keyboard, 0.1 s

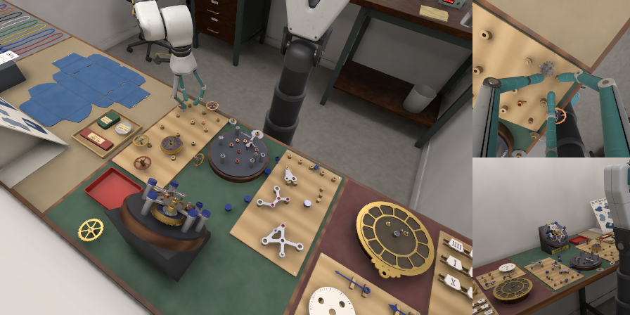R -123 645 737, 3 100 4, 52 -5 85, 30, tips 0 -21 200, 19 10 199, -19 11 199. Camera 1547, 6 79 61, 100 -8 0

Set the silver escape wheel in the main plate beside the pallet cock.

> a3 r2 s3 i3 e2 l2
